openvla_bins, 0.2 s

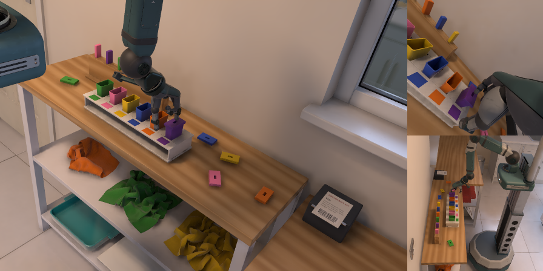R -105 -43 1095, -4 86 51, 65 -37 66, 43, tips 15 7 124, 15 86 126, 6 43 73. Camera 737, 15 -80 -58

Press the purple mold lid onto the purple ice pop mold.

127 133 131 128 128 128 114 128 128 128 128 128 128 128 128 128
